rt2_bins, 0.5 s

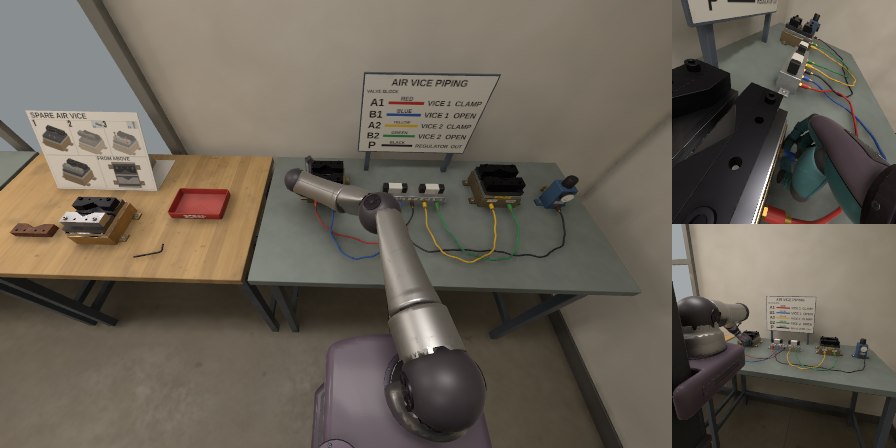R 698 188 16, 31 -2 -95, -5 -100 0, 0, tips 14 37 105, 18 58 108, 7 45 63, -11 43 56, -22 42 51. Base. Head 2 54. Camera 13 157 822, 59 2 -81, 3 -100 0

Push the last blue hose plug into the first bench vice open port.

0 121 128 126 129 121 134 255 128 128 128 128 128 128 128 128 128 128 128 128 128 128 128 128 128 128 128 128
